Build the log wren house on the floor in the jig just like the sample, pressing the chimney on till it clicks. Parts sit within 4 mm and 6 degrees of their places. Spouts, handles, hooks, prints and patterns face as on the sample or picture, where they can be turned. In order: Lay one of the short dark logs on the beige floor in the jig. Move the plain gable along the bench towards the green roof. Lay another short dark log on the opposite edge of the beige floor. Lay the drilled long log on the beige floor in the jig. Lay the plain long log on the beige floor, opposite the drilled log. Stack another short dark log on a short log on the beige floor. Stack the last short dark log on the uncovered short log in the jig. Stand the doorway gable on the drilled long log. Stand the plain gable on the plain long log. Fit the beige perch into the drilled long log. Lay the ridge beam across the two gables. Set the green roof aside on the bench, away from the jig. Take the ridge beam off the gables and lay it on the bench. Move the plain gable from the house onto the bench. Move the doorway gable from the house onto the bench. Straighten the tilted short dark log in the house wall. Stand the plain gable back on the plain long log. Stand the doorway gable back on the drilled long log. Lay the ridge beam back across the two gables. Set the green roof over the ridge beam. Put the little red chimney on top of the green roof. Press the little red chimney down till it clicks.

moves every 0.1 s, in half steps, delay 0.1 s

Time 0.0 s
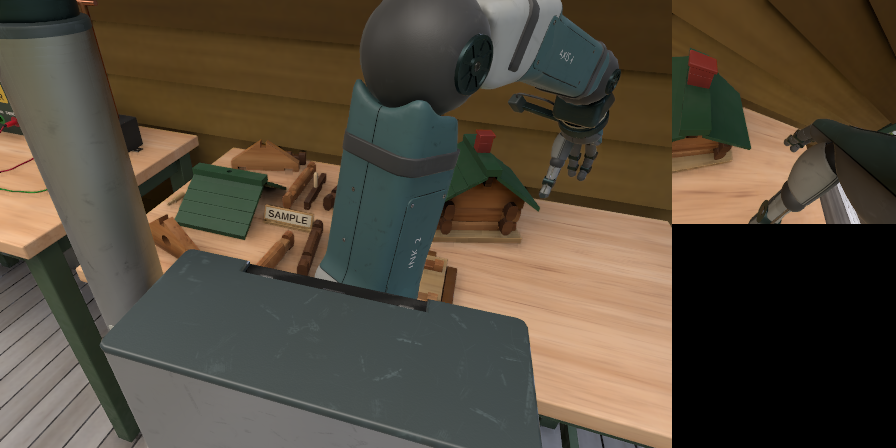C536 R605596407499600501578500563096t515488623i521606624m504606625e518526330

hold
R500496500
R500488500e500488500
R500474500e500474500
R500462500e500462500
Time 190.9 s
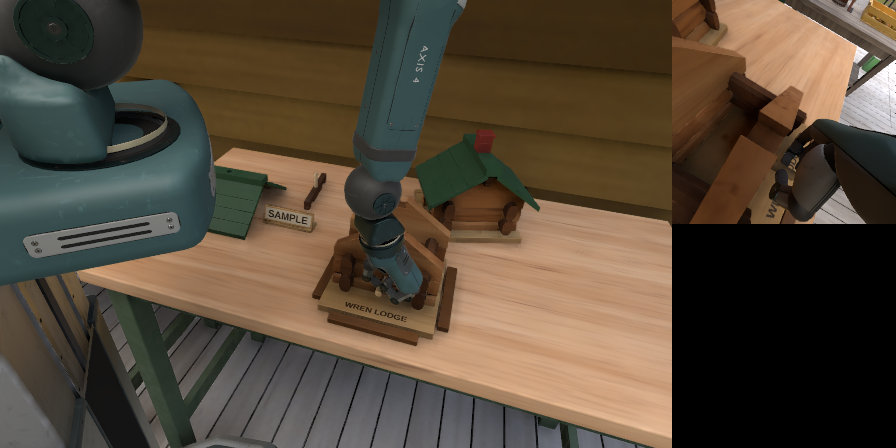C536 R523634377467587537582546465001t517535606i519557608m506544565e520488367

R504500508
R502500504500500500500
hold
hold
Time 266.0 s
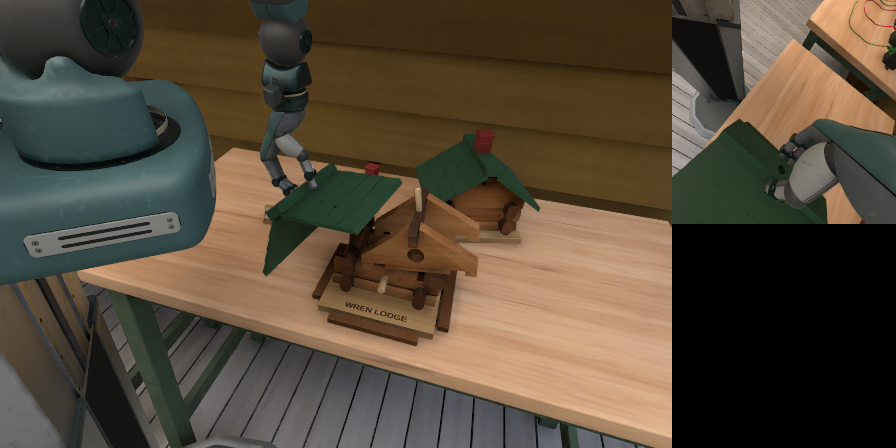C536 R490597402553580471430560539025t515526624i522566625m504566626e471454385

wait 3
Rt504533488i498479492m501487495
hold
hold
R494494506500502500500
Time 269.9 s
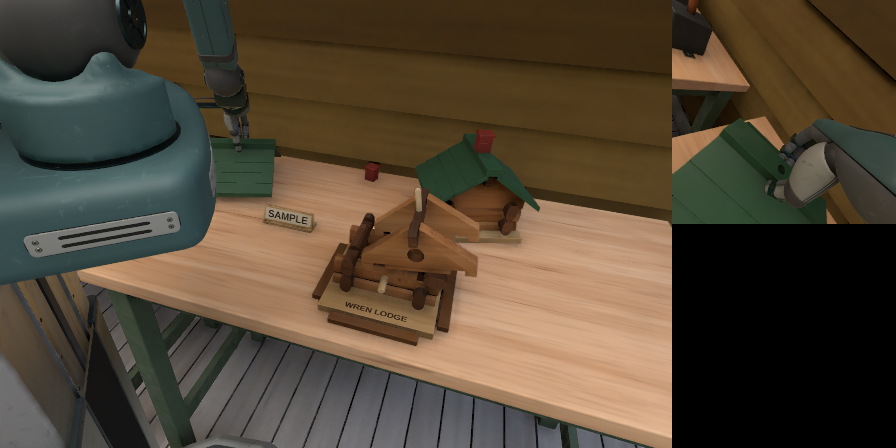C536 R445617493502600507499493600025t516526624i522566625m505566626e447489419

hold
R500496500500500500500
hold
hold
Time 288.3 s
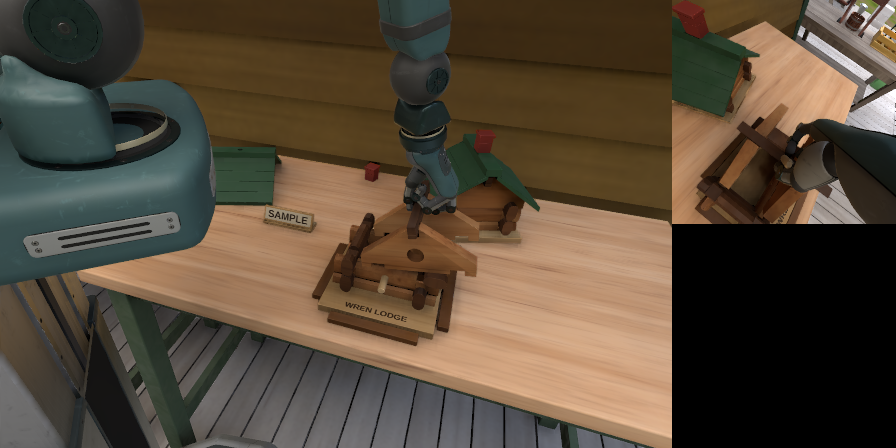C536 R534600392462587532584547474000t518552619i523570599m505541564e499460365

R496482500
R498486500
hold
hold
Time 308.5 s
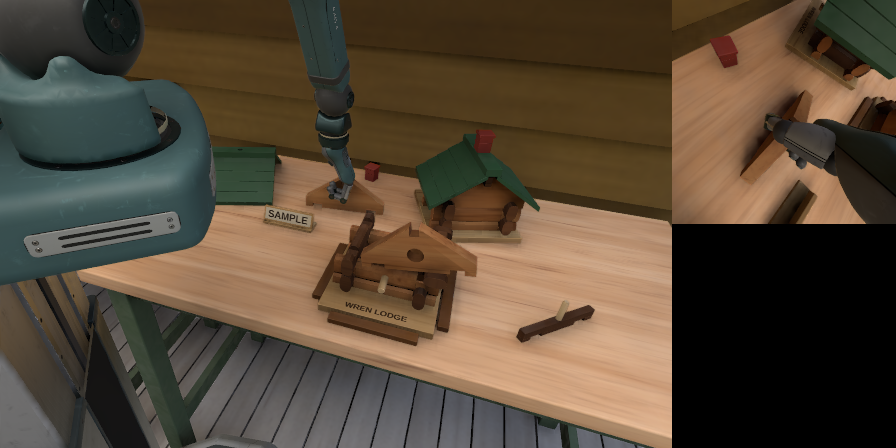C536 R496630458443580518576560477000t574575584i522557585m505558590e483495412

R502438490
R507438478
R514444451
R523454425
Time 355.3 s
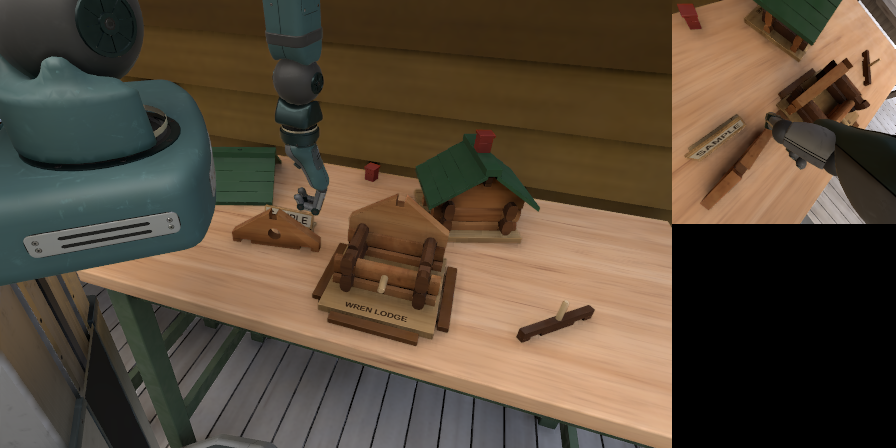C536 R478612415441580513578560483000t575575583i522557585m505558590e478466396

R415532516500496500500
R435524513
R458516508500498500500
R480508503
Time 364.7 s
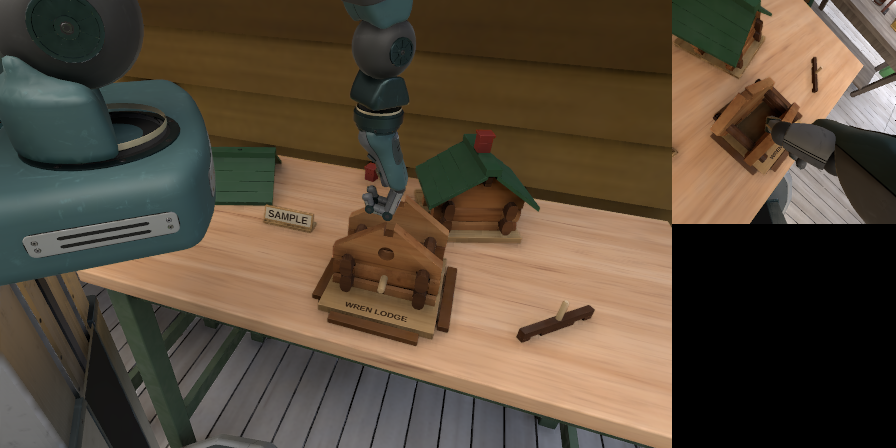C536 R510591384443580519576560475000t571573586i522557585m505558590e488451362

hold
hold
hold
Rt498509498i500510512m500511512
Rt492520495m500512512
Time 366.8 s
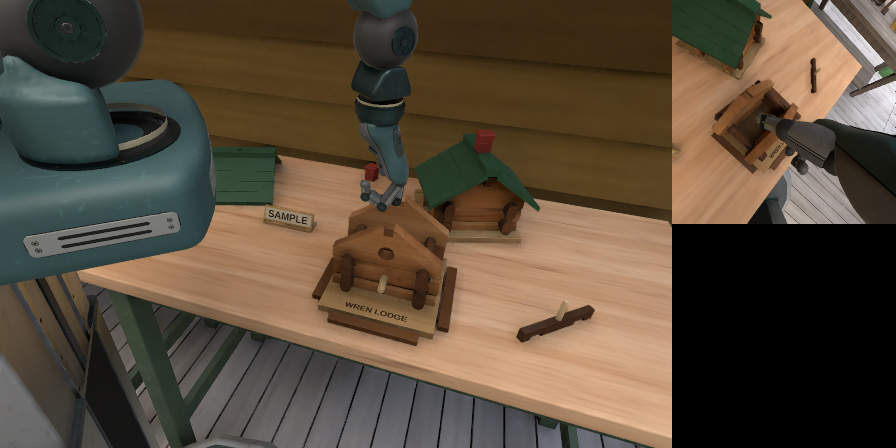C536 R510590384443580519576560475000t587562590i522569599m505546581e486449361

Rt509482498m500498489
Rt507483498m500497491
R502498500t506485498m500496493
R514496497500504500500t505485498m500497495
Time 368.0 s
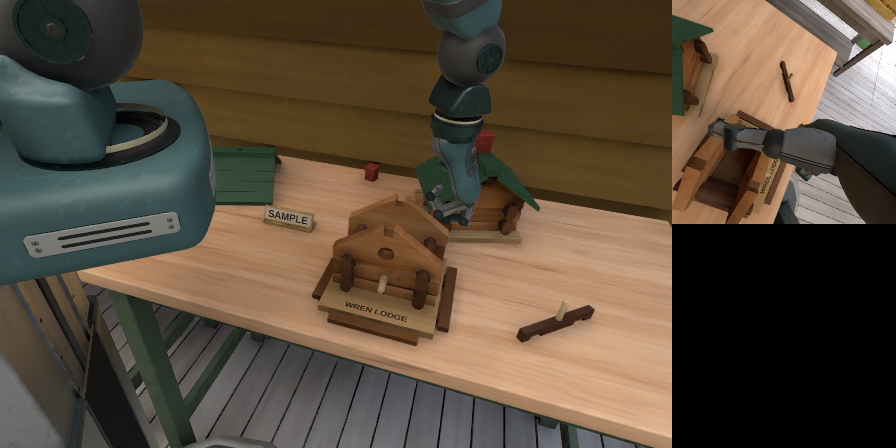C536 R542595379452580537562561450026t602514586i522569599m505540564e504461357

R607540481500536498500t484489516
R607540481500534498500t481493516
R609542481500534498500t480498514
R609540481500536498500t479497513
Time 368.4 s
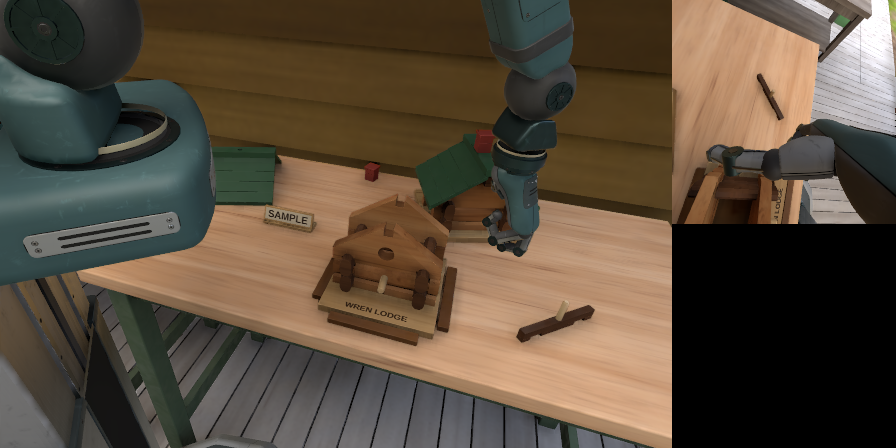C536 R562602375462580547549560437036t586504602i522569599m505540564e513471355

R607540481500536498500t478492511
R605542481500534498500t476493509
R599544482500532498500t475498508
R579550485500526498500t475500506
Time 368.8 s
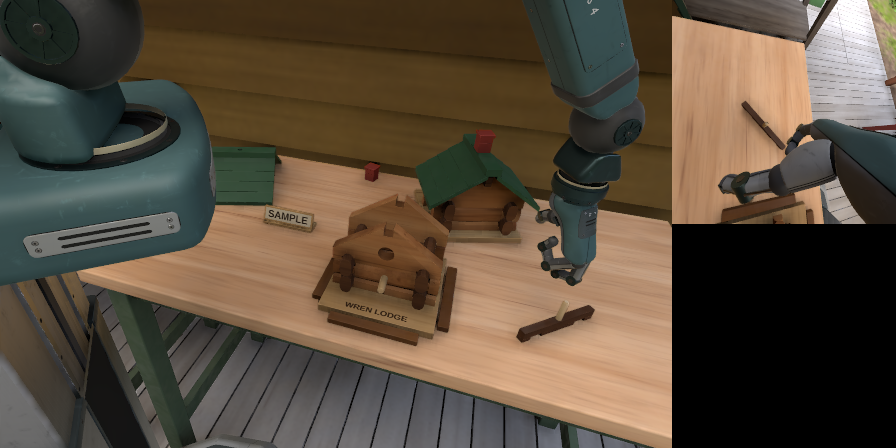C536 R585610371475580555532560427043t558497618i522569599m505540564e524488352

R556554490500518498500t476497504
R530550495500510498500t475500502
R512538499t482504501
R502520500t489504500
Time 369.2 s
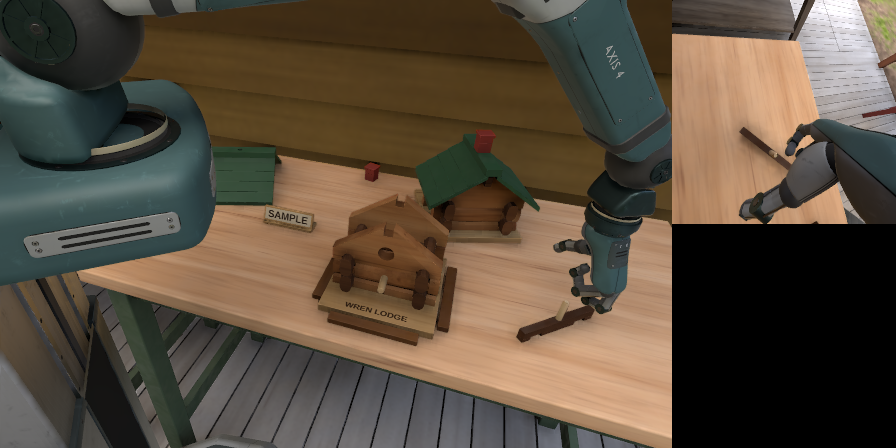C536 R598621369483580558522560423045t525495624i522569599m505540564e529505351

Rt496499499
Rt499499499
hold
Rt500498500
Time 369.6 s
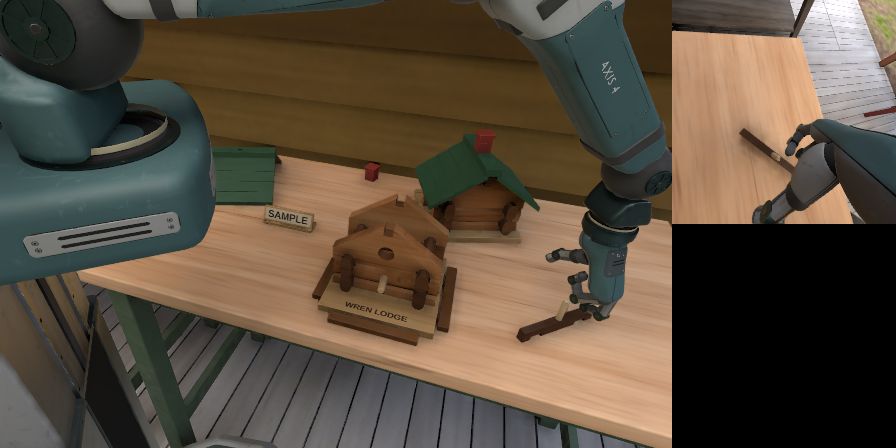C536 R598624369484580558522560423042t515497624i522569599m505540564e530507351

Rt499506501
Rt499522503
Rt499533502
hold
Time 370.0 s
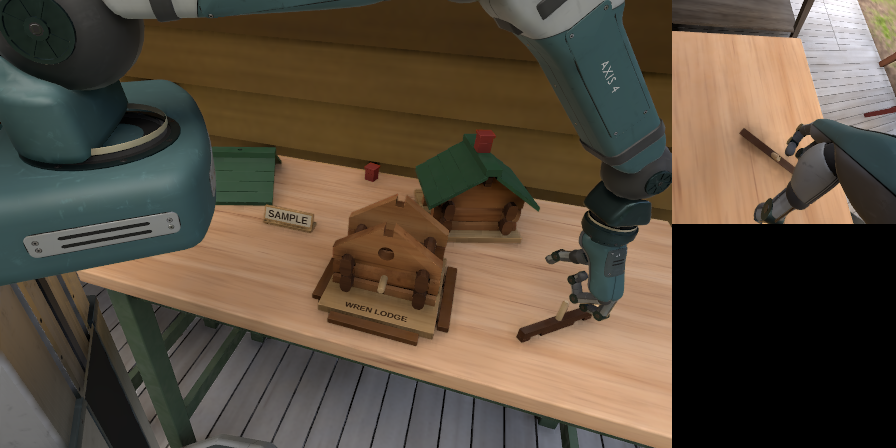C536 R598623369484580558522560423029t514511626i522569599m505540564e530507351

Rt501516500
Rt501509499
hold
hold
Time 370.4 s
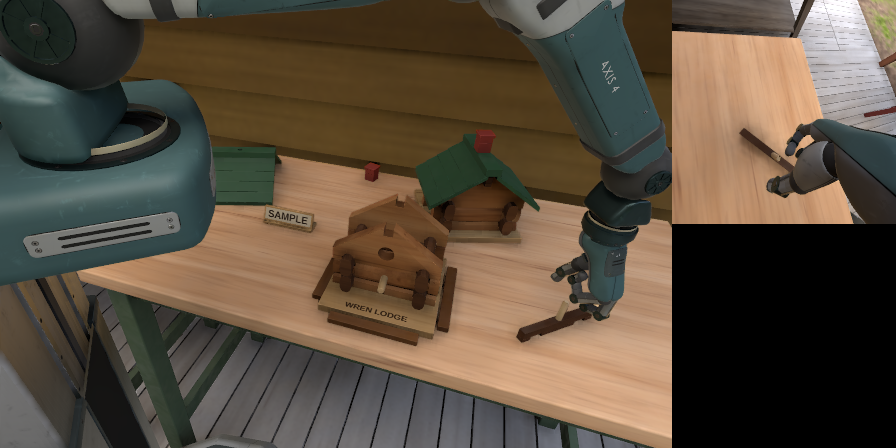C536 R598623369484580558522560423008t514532626i522569599m505540564e530507351

Rt501500500
Rt500501500
Rt500502500
Rt500503499
R500502500
R498512500t501503499
R498526502
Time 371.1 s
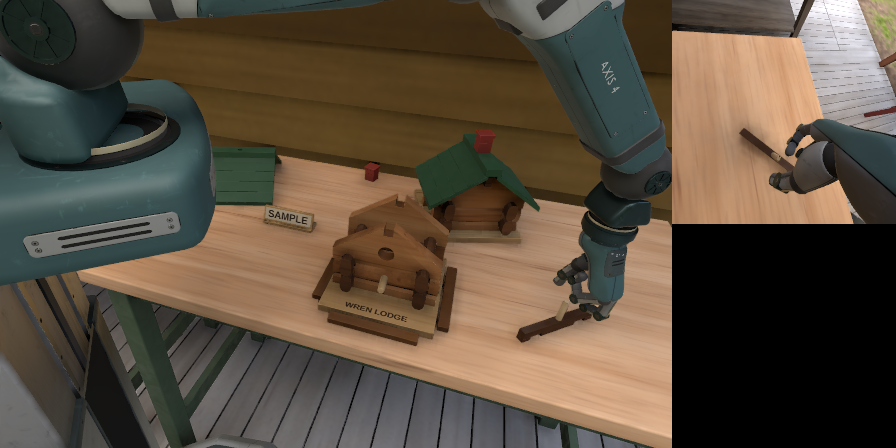C536 R598624369484580558522560423002t514538625i522569599m505540564e530507351

R498546502
R500564502
R500566502500502500500
R500560504
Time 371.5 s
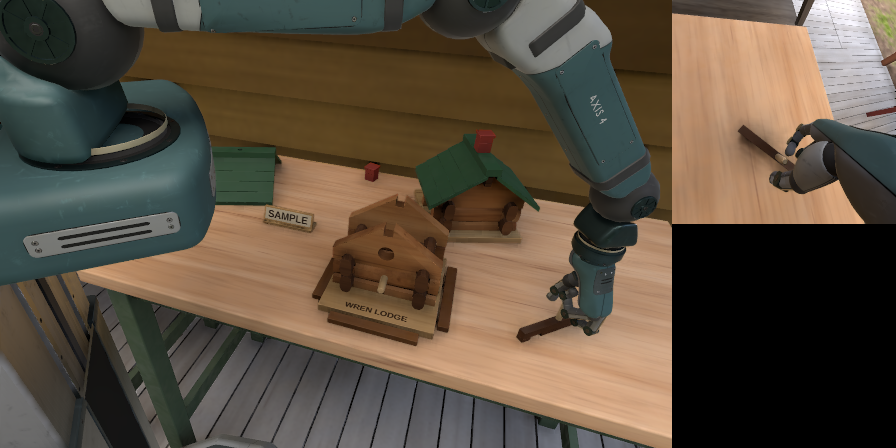C536 R598634369483580558522560423000t515539625i522569599m505540564e531514351

R498542504
R498524504
R500510502
Rt500500499
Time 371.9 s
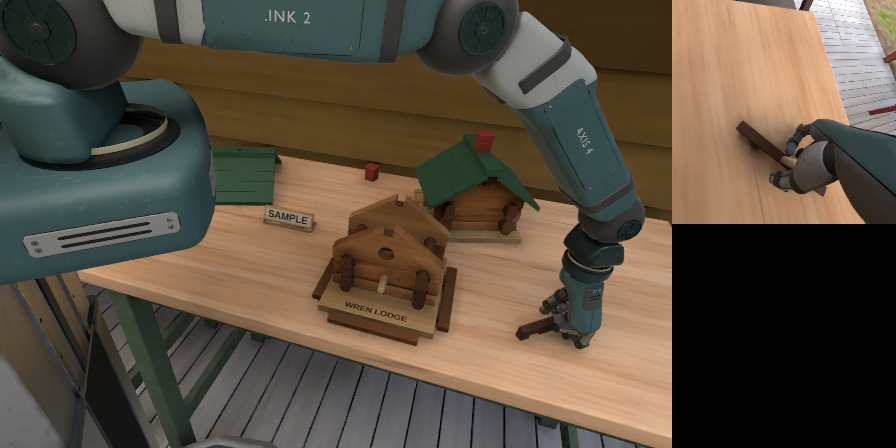C536 R597642370484580558521560423000t515539625i522569599m505540564e531523352

R500500500t501495500
Rt500491500
Rt503484501
Rt500486500
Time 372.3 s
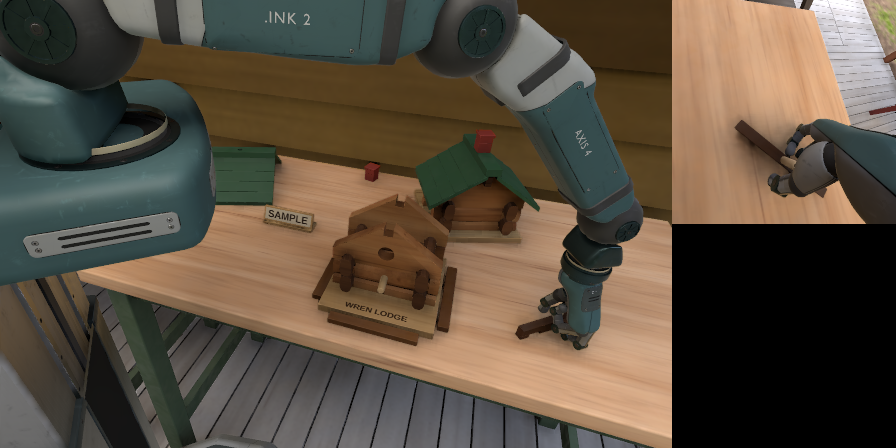C536 R597642370484580558521560423009t516531625i522569599m505540564e531523352

Rt499508499
Rt501528494
hold
Rt502514496
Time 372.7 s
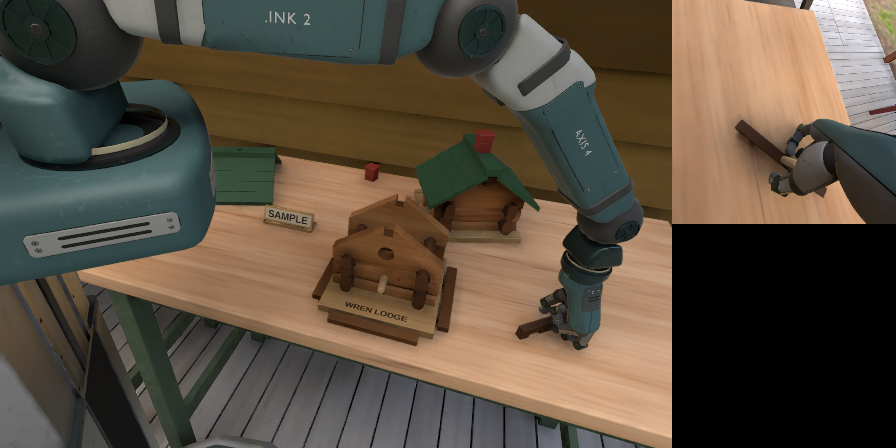C536 R597642370484580558521560423000t517547621i522569599m505540564e531523352

Rt501505498
Rt500500499
Rt500497500
Rt500496500
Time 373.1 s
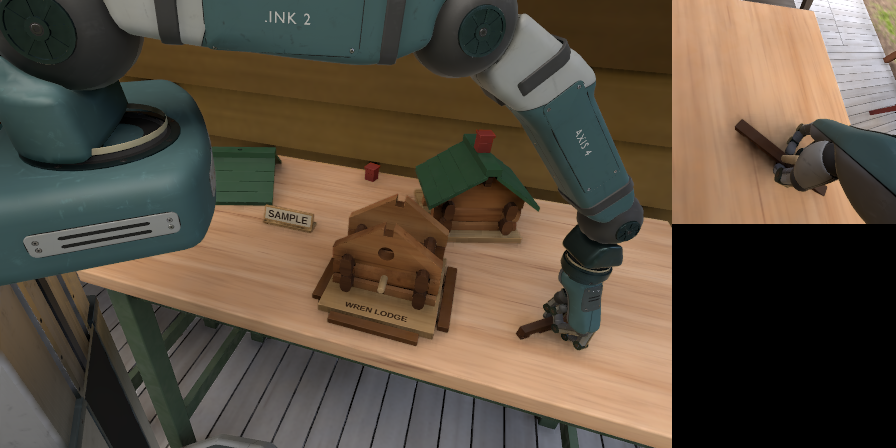C536 R597642370484580558521560423000t517548620i522569599m505540564e531523352

Rt501499499
Rt501508497
Rt501509497
Rt501510496
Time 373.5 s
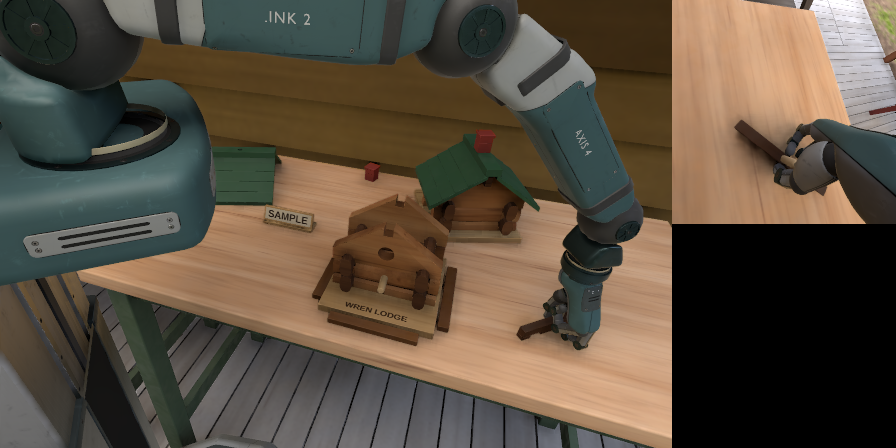C536 R597642370484580558522560423000t518550619i522570599m505540564e531523352

Rt502511494
Rt502511494
Rt502512494
Rt502512494
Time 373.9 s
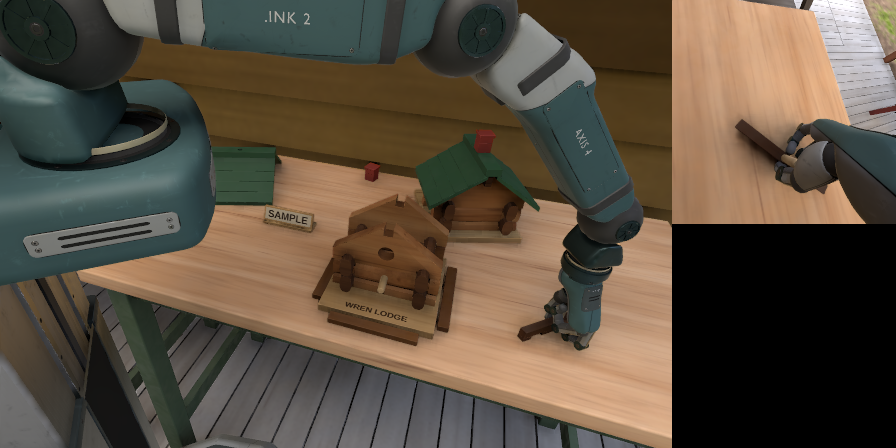C536 R597642370484580558522560423000t518552618i522571599m505540564e531523352

hold
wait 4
R496492502500498500500
R492482504500496500500
R478468509500492500500
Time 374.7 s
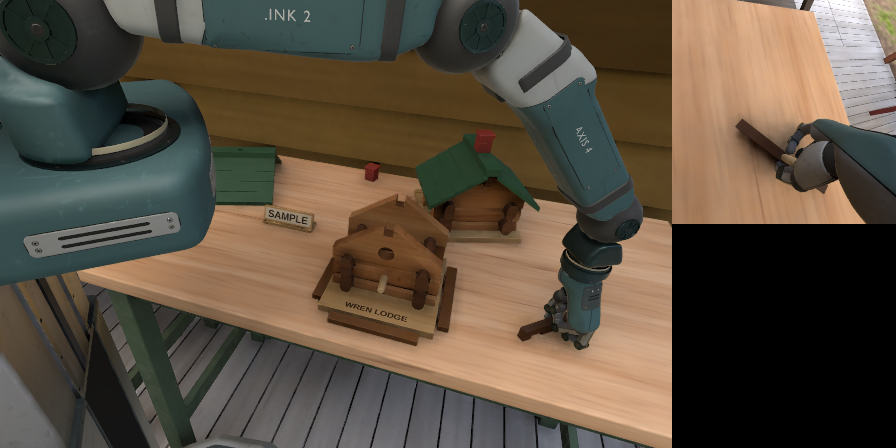C536 R597641370484580558522560423000t518553618i522572599m505541564e531522352

R457456516500486500500
R437448525500478500500
R423446531500472502500
R416444532500470502500
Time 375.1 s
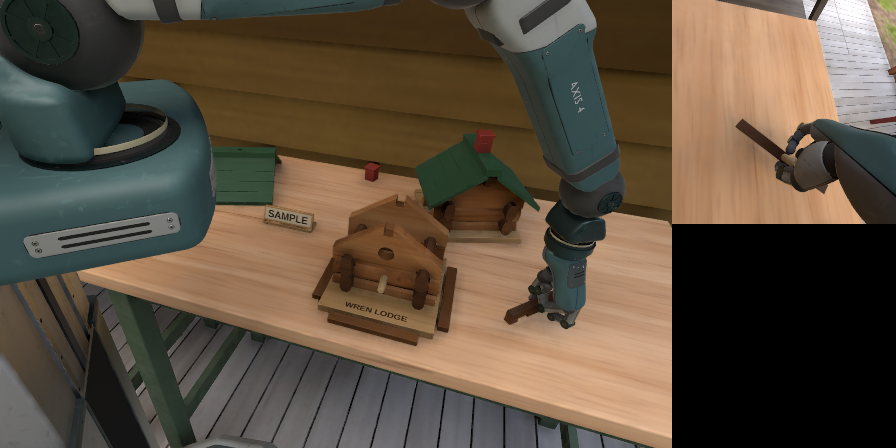C536 R587632374477580556531560426000t518553618i522572599m505541564e529508354

R414444532500470502500
R414444532500468502500
R414446534500468502500
R416446534500470500500
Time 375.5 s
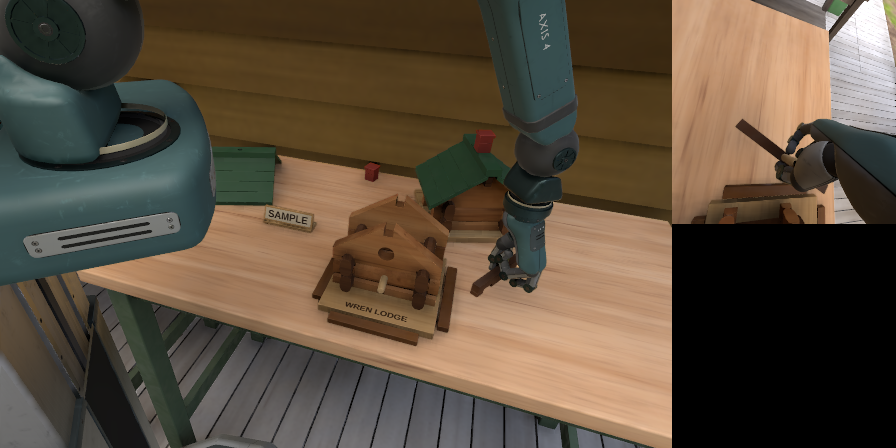C536 R568620381465580549547560435000t518553618i522572599m505541564e523490359

R414446534500470500500
R414444534500468502500
R414444534500468502500
R416446534500468502500
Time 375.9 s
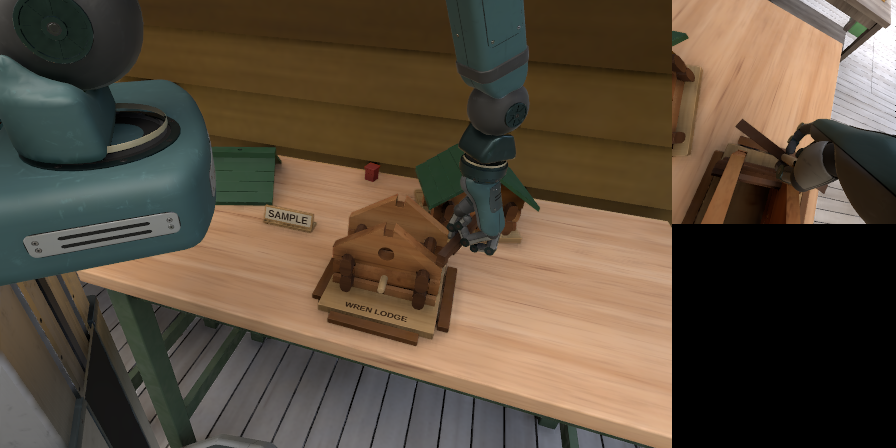C536 R550609388456580540560560447000t518553618i522572599m505541564e514475363

R416452532500468502500
R418464532500470502500
R425476531500472502500
R443490524500480500500
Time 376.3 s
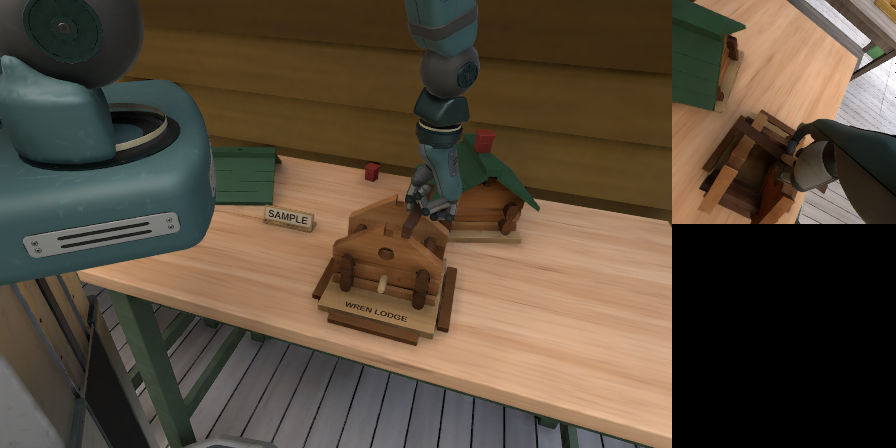C536 R533600394448580530570560461000t518553618i522572599m505541564e502464367

R461498514500486500500
R482502507
hold
R500500500500500502500
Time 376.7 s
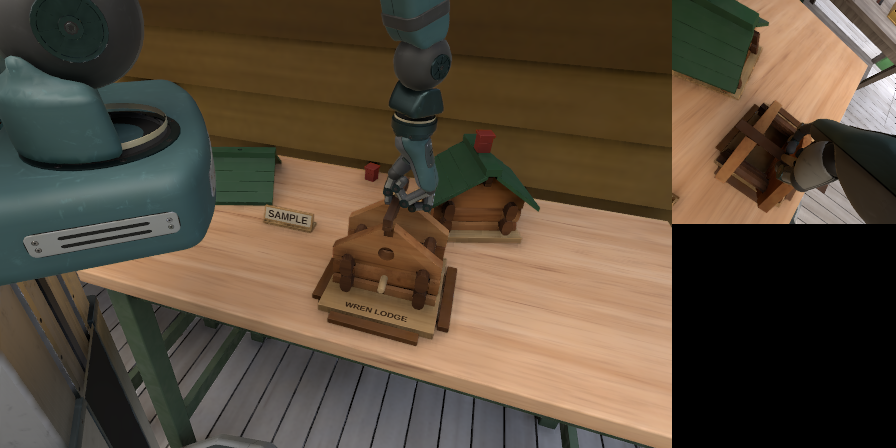C536 R526600397445580525573560467000t518553618i522572599m505541564e498461370

hold
hold
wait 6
R502502500
R502504502500498500500
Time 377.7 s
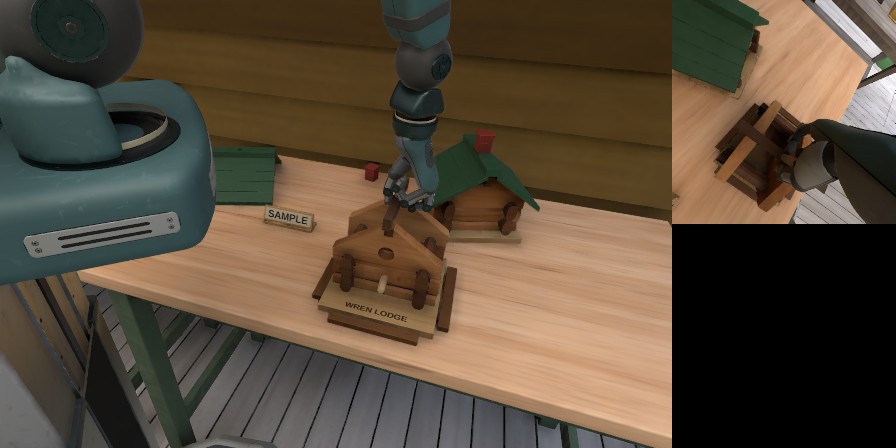C536 R526600397445580525573560467000t518553618i522572599m505541564e498461370

R502504502
R500504500
R500506498
R500508498
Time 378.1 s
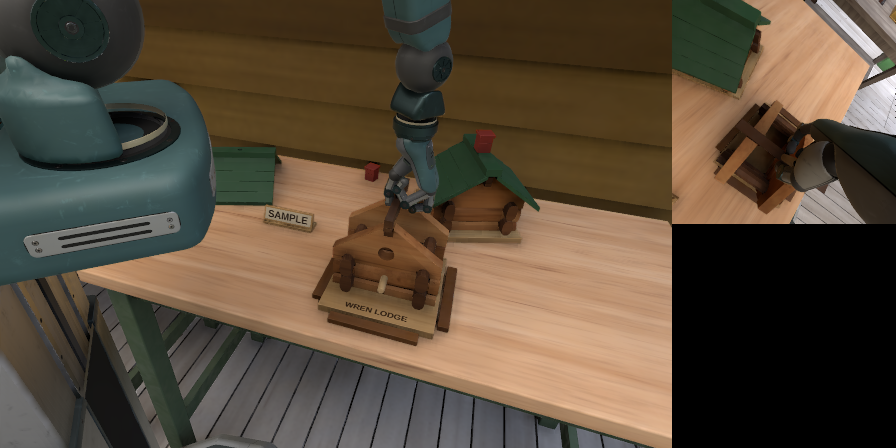C536 R526600397445580524573560468000t518553618i522572599m505541564e499462370

R500510500
R500510500
R500512500
R500514500
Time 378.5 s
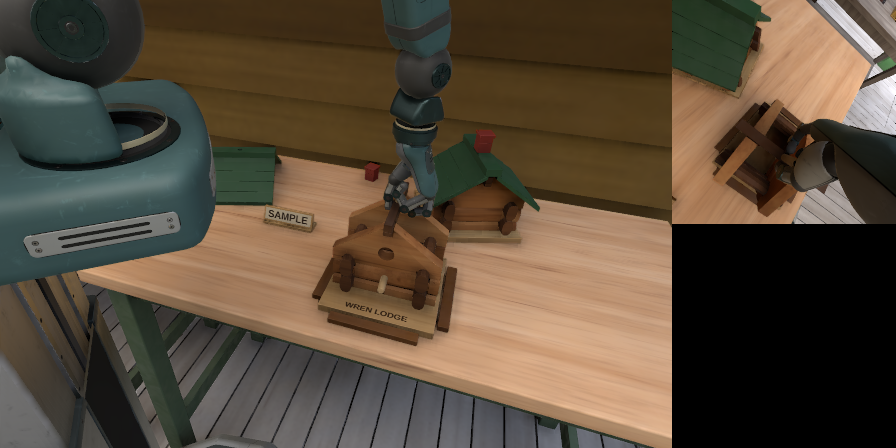C536 R526603397445580524573560468000t518553618i522572599m505541564e500463371

hold
hold
hold
hold
R500502500
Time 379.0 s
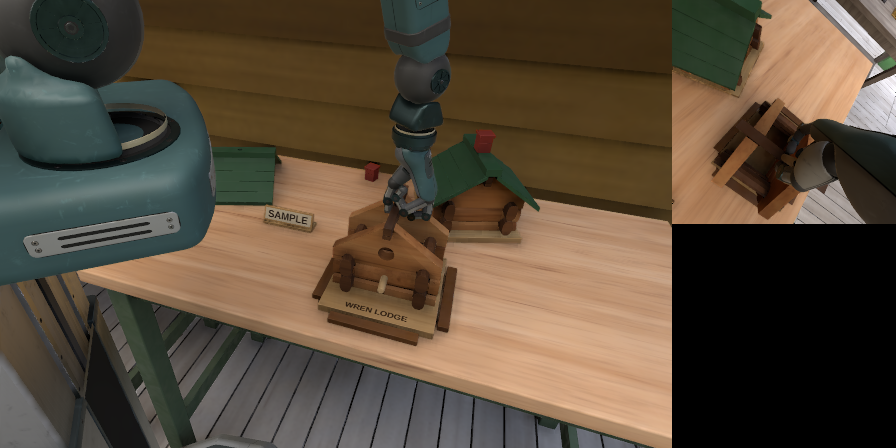C536 R526604397445580524573560468000t518553618i522572599m505541564e501464372

R500504500
R500506500
R500506500
R500506500
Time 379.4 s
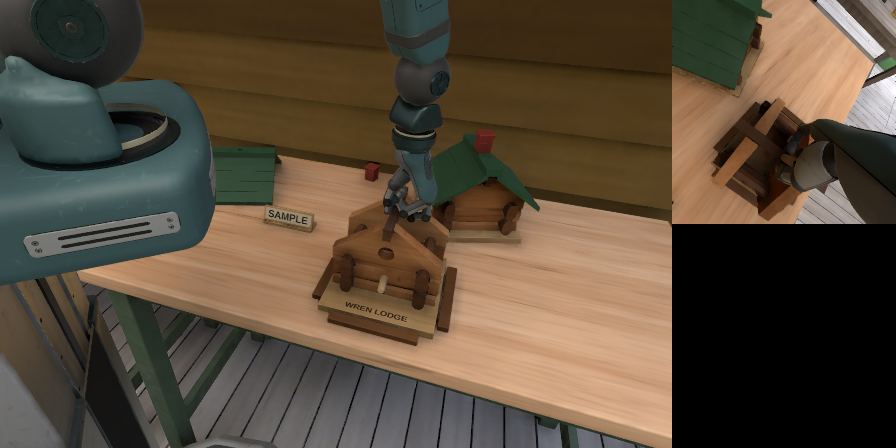C536 R526605397445580524573560468000t518553618i522572599m505541564e501465372

R500506500
R500508500
R500508498
hold
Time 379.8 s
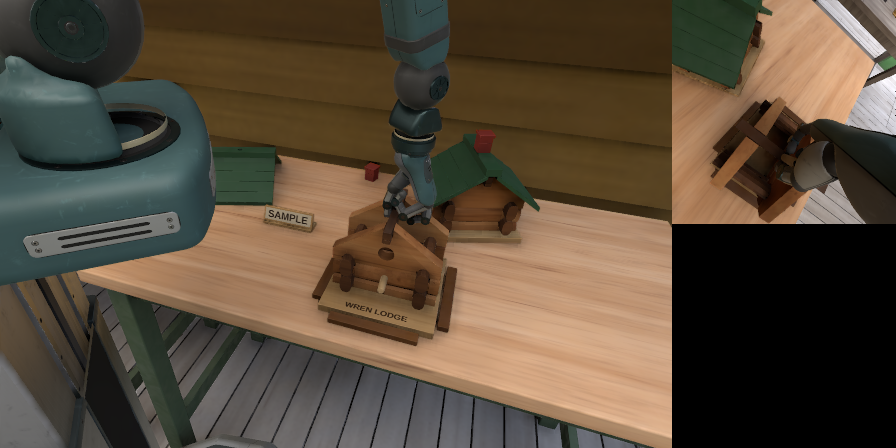C536 R526607397445580524573560468000t518553618i522572599m505541564e502466372

hold
R500500500
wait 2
Rt510475508i500499500
Rt508461509
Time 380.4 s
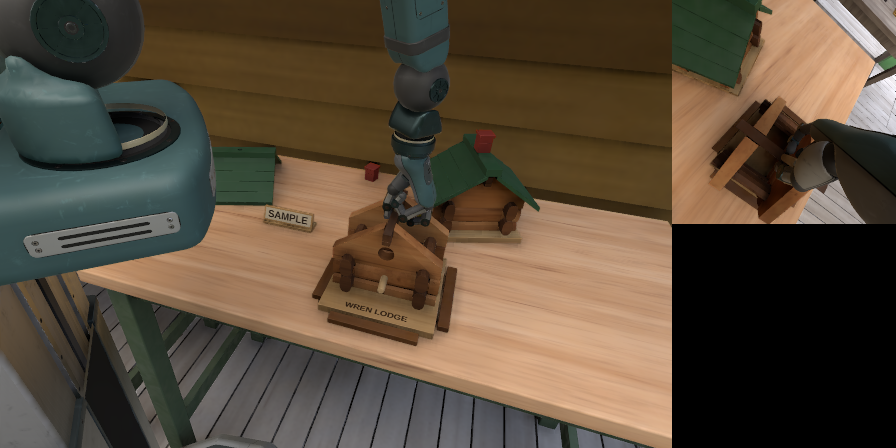C536 R526607397445580524573560468000t518553618i522572599m505541564e502466373

Rt509457507i500501500
Rt497490502i500501500
Rt492514499
Rt490520498
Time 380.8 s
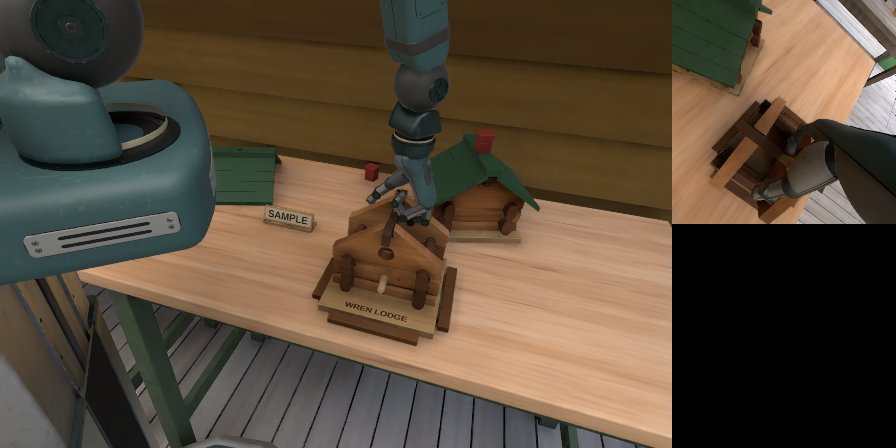C536 R526607397445580524573560468027t526514628i522572599m505540564e502466373

Rt493511499
hold
Rt498499500
Rt499498500
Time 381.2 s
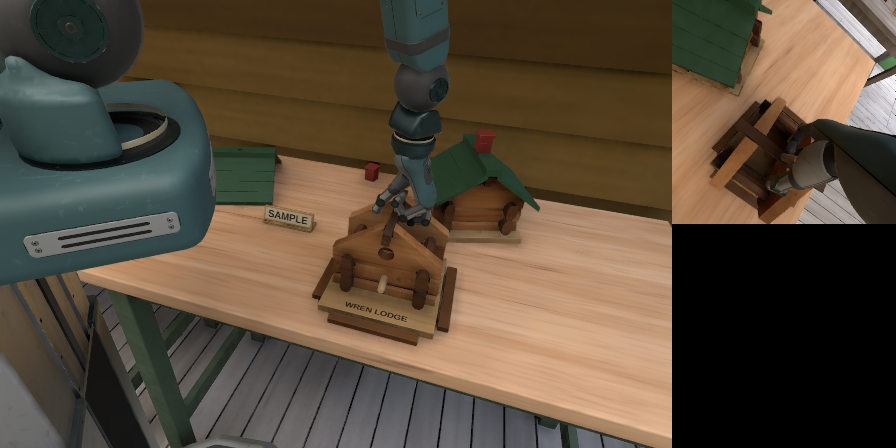C536 R526607397445580524573560468009t515532627i522572599m505540564e502466373

Rt499500500
Rt500504499
R500498500t500505499
R502486500t500503499
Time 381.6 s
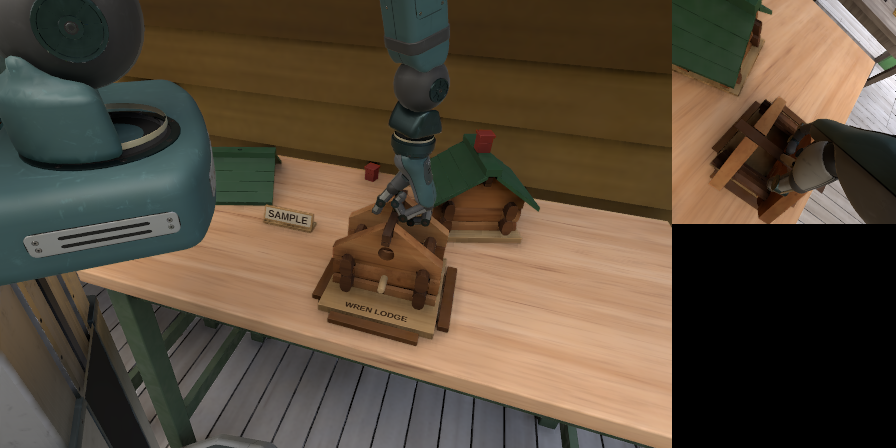C536 R526607397445580524573560468006t514535626i522572599m505540564e502466373

R502468498t500500499
R502442498t501500500
R502420498t501502499
R502406498t501504499
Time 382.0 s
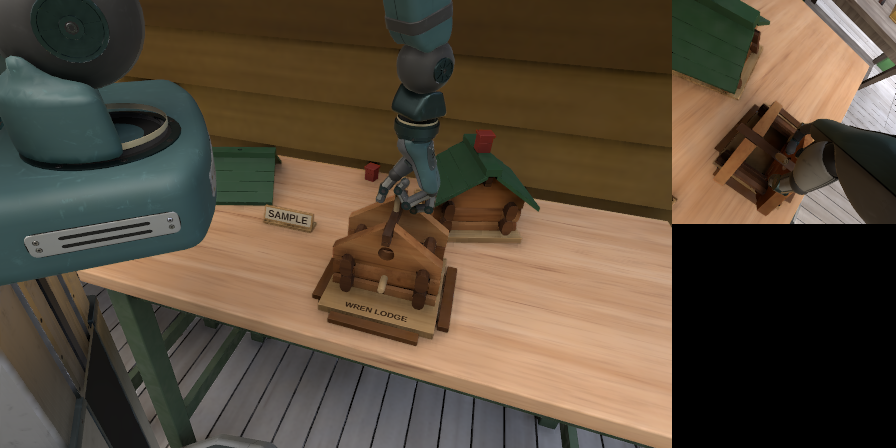C536 R526598397445580524573560468005t515536625i522572599m505540564e499462370

R500408500t500504499
R500428500t500503499
R500452500t500501500
R500476500
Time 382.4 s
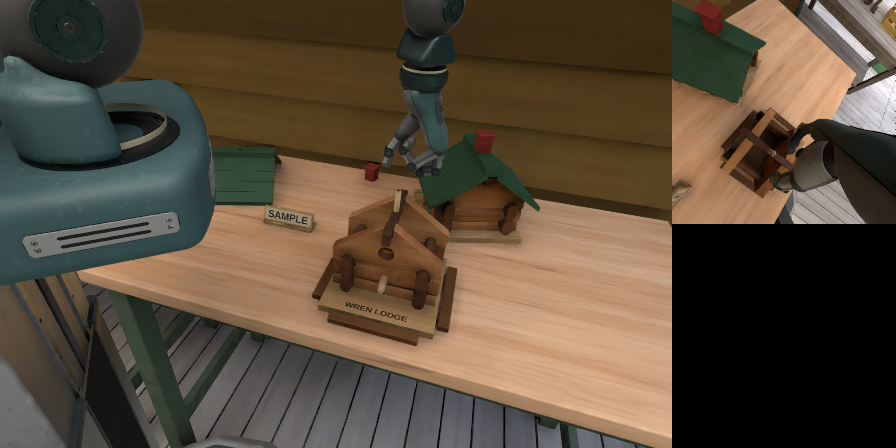C536 R526582397445580524573560468001t515540624i522572599m505540564e488452364

Rt500501499
Rt500501499
hold
R500500502t514505499i500487490m500505507
R490498510t537518491i500480477m500510512
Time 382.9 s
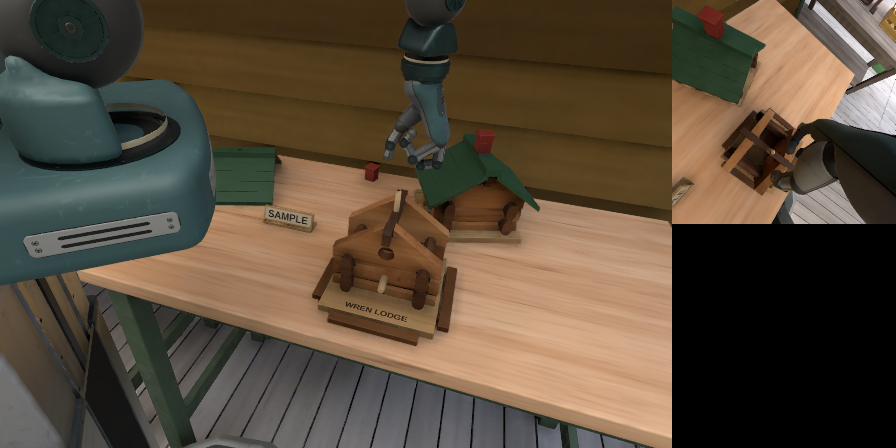C536 R526580397445580524573560468000t515541623i522572599m505540564e486450363

R477496521500498500500t546532477i500483479m500507509
R456496540500494500500t534543463i500499499m500501501
R439498555500492500500t511539464i500500499m500500499
R427506567500490500500t504521477i500497494m500502502
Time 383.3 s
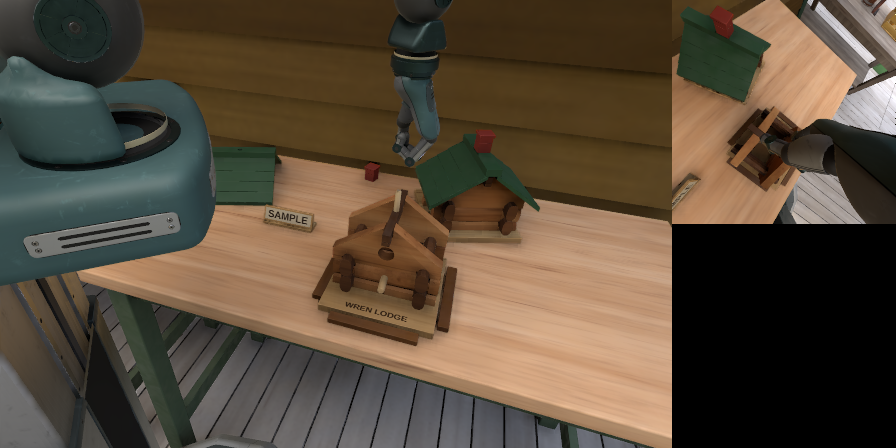C536 R522579401444580523573560469000t565572602i522553579m505548574e484449365

R421514573500490500500t498511489
R419520574500490500500t498504496
R421524575500490500500t497502501
R421528573500488500500i500500499
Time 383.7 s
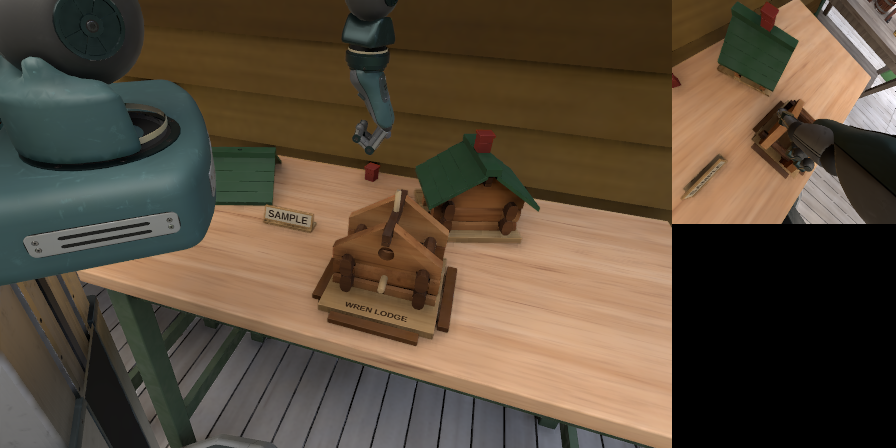C536 R506581416443580519576560474000t566595578i522550574m505550576e478450373

R421528575500488500500t499500501
R421528575500490500500
R421526575502490500500
R421526575502490500500
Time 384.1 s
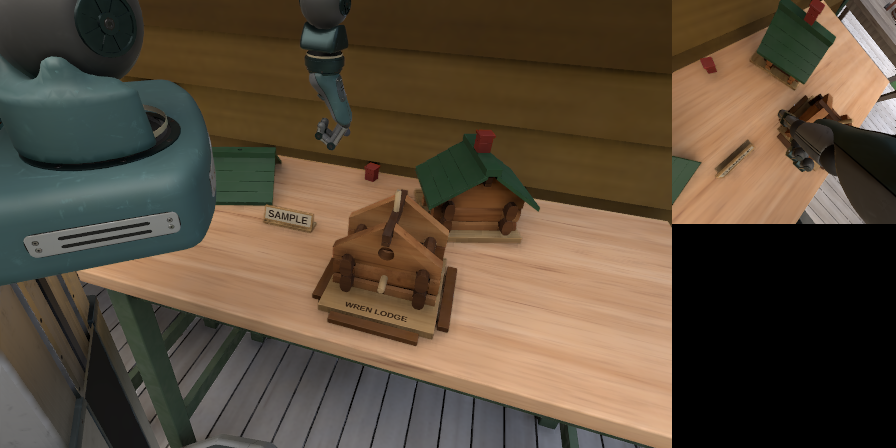C536 R487588433441580513577560481000t564596580i522550573m505550576e471455387

R421526575500490500500
R421528575500490500500
R421528575502490500500
R423526575502490500500
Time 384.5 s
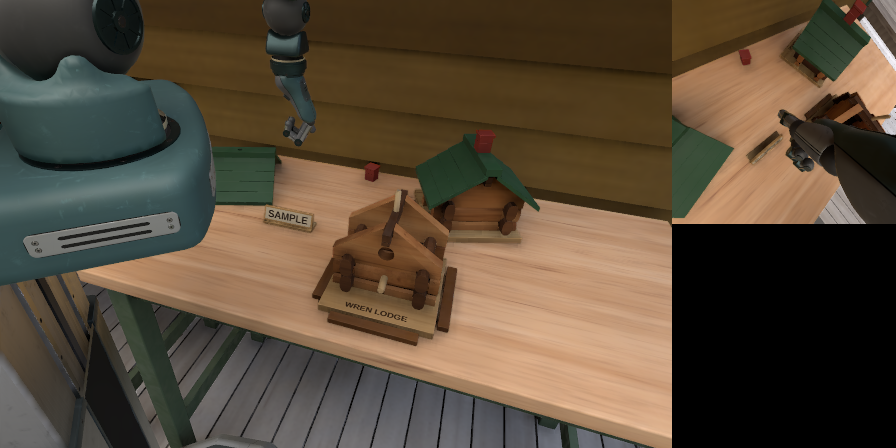C536 R470594448440580509579560487000t564596580i522550573m505550576e463462398

R421526575502490500500
R421526573500490500500
R421526575500490500500
R423526575502490500500
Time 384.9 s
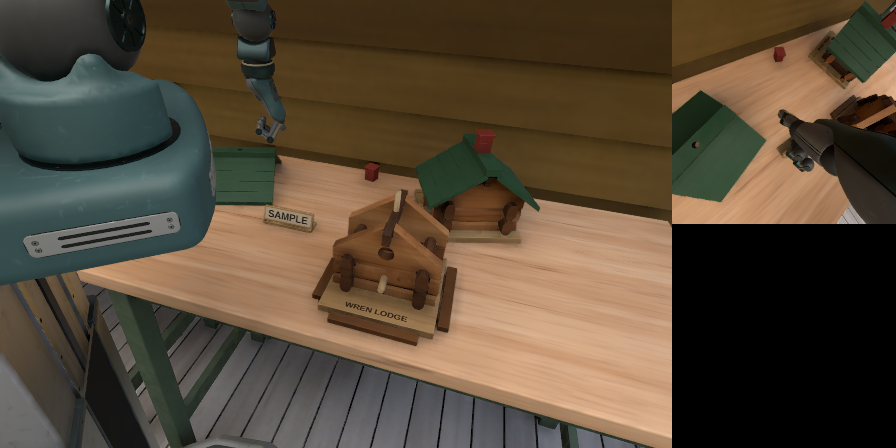C536 R456598462440580505580560493000t564596580i522550573m505550576e456468405

R423528573502490500500
R427530569502490500500
R433536563500490500500
R450546548
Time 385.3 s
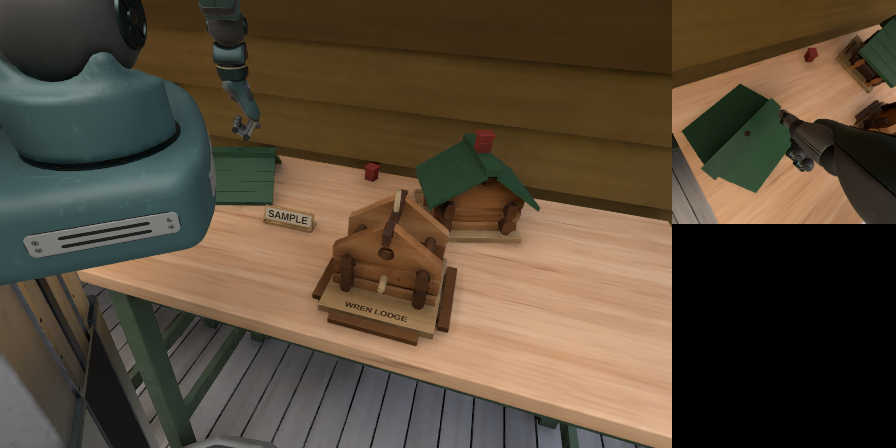C536 R440604477440580500580560499000t564596580i522550573m505550576e447479414

R469554531502496500500
R485550513
R496538504
R500520500
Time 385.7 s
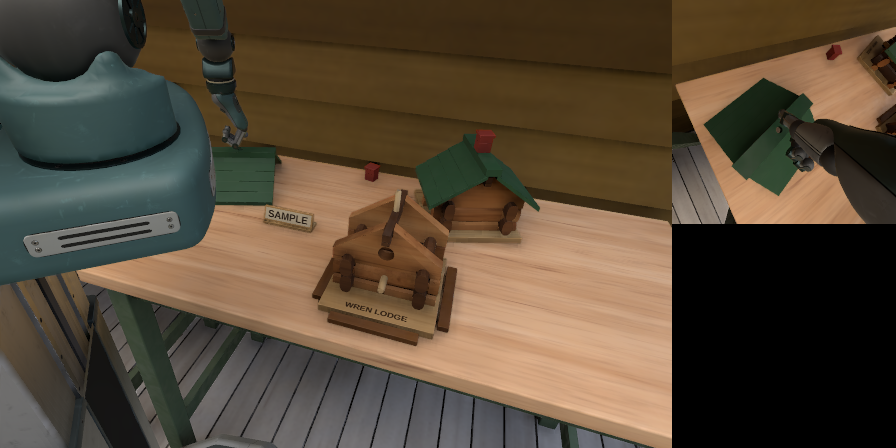C536 R432616484440580498580560502000t564596580i522550573m505550576e443493420

hold
hold
hold
hold
Rt504494502m501491499
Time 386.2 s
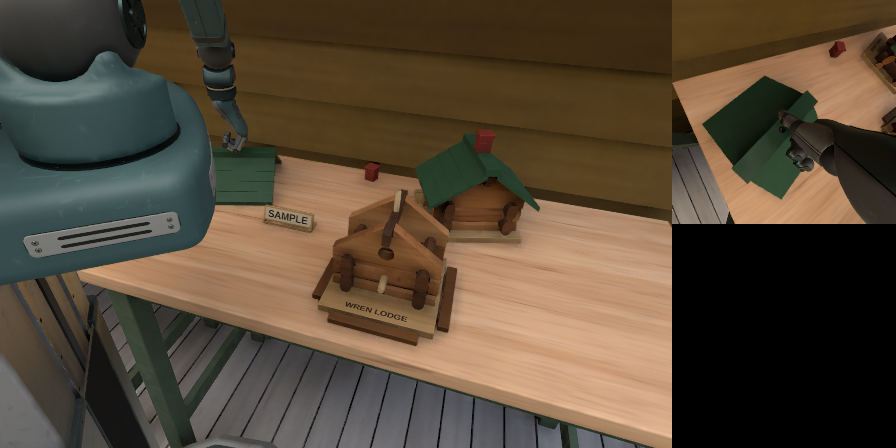C536 R432617484440580499580560502000t564596580i522550573m505550576e443493420

Rt504492503
Rt505492502m500491498
Rt506491501m500493500
Rt507491500m500495502
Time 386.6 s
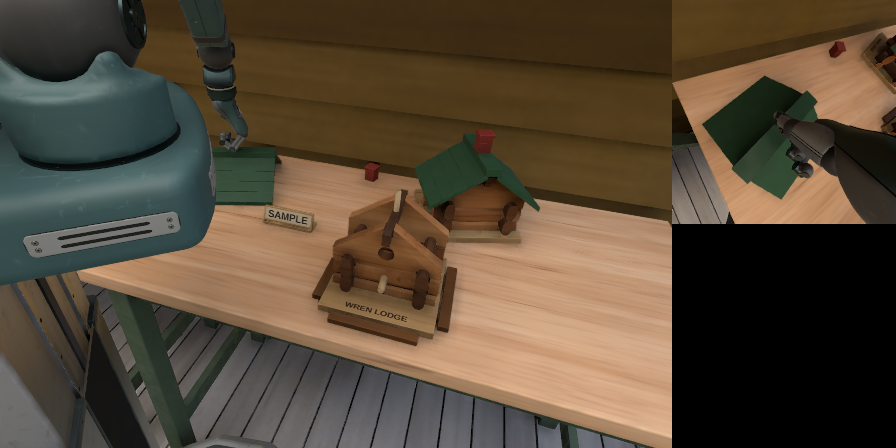C536 R432617484440580499580560502000t569588582i522550573m506540575e443493420

Rt509490500m500496504
Rt511488500m500497505
Rt510489500m500498505
hold
